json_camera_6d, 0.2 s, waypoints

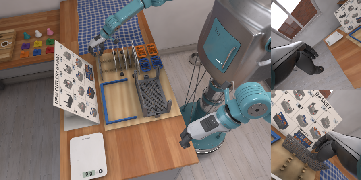R -225 -213 1240, -4 57 82, -98 15 -16, 15, tips 15 32 124, 21 62 125, 4 61 125. L 186 152 652, 5 56 83, 94 -30 15, 40, tips 15 -19 124, 21 -74 125, 4 -74 125. Base. Camera 1027, -5 -56 -83
{"right": {"position": [-0.225, -0.213, 1.240], "rotation": [0.214, 0.806, -0.552, -0.976, 0.152, -0.156], "gripper": 0.015, "thumb": [0.015, 0.032, 0.124], "index": [0.021, 0.062, 0.125], "middle": [0.004, 0.061, 0.125]}, "left": {"position": [0.186, 0.152, 0.652], "rotation": [-0.326, -0.775, 0.541, 0.944, -0.296, 0.145], "gripper": 0.040, "thumb": [0.015, -0.019, 0.124], "index": [0.021, -0.074, 0.125], "middle": [0.004, -0.074, 0.125]}, "base": [0.000, 0.000, 0.000]}

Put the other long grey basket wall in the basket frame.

{"right": {"position": [-0.225, -0.212, 1.242], "rotation": [0.213, 0.806, -0.552, -0.976, 0.151, -0.156], "gripper": 0.016, "thumb": [0.015, 0.031, 0.124], "index": [0.021, 0.062, 0.125], "middle": [0.004, 0.062, 0.126]}, "left": {"position": [0.186, 0.152, 0.652], "rotation": [-0.326, -0.775, 0.541, 0.944, -0.296, 0.145], "gripper": 0.040, "thumb": [0.015, -0.019, 0.124], "index": [0.021, -0.074, 0.125], "middle": [0.004, -0.074, 0.125]}, "base": [0.000, 0.000, 0.000]}
